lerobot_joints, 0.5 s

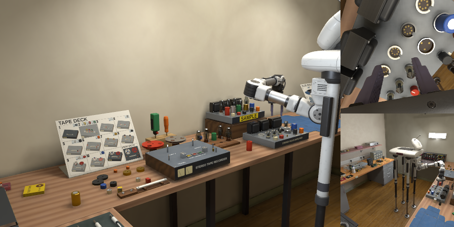R joints -25 105 85 104 -105 -91 -32, 666 -234 172, 0 0 -100, -75 -66 0, 47. Torso joints 603. Base. Camera -560 1444 610, 81 -55 -21, -57 -82 -3
{"j1.pos": -25.0, "j2.pos": 104.7, "j3.pos": 84.8, "j4.pos": 104.3, "j5.pos": -105.3, "j6.pos": -91.1, "j7.pos": -31.6, "grip.pos": 43, "t1.pos": 603.3, "forward.pos": 0.0, "left.pos": 0.0, "turn_left.pos": 0.0}

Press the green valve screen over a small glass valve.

{"j1.pos": -37.0, "j2.pos": 103.1, "j3.pos": 84.3, "j4.pos": 98.6, "j5.pos": -103.7, "j6.pos": -93.4, "j7.pos": -14.2, "grip.pos": 43, "t1.pos": 604.6, "forward.pos": -0.1, "left.pos": -0.2, "turn_left.pos": 0.0}
